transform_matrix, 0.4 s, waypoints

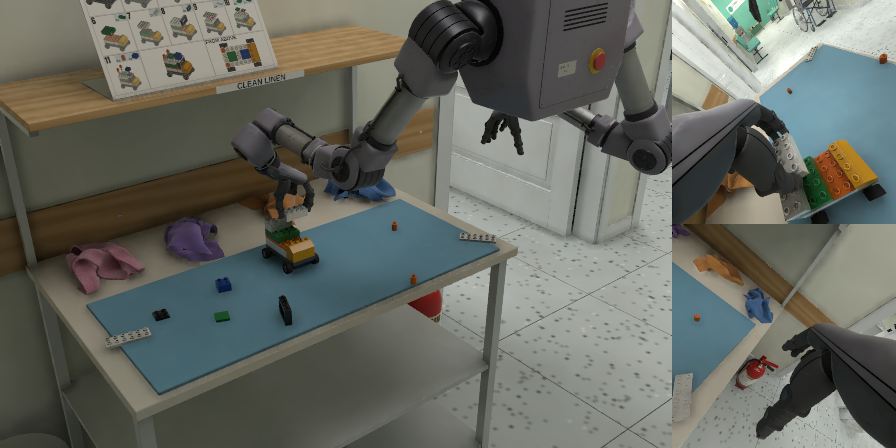R 330 -309 237, 0 0 -100, 100 0 0, 96, tips 15 -12 123, 26 105 124, 5 106 125, -16 106 122, -40 102 103. L 522 238 138, 1 0 -100, 1 100 0, 57, tips 14 -11 124, 24 -84 125, 5 -84 125, -12 -43 56, -28 -40 51. Base. Camera -893 1167 935, 72 -54 -44, -61 -80 -1
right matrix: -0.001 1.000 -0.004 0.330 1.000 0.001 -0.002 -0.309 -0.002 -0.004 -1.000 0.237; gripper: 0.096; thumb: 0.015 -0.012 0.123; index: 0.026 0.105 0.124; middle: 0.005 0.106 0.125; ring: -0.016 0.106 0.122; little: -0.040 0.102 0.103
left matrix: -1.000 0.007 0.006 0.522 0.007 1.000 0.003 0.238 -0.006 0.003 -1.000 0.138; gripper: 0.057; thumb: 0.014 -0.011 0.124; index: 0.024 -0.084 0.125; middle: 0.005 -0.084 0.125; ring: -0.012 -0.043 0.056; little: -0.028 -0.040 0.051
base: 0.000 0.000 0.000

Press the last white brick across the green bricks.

right matrix: -0.001 1.000 -0.004 0.330 1.000 0.001 -0.003 -0.310 -0.003 -0.004 -1.000 0.237
left matrix: -1.000 0.007 0.006 0.522 0.007 1.000 0.002 0.236 -0.006 0.002 -1.000 0.138; gripper: 0.042; thumb: 0.019 -0.050 0.114; index: 0.022 -0.065 0.122; middle: 0.005 -0.063 0.120; little: -0.027 -0.040 0.051
base: -0.004 0.030 0.000
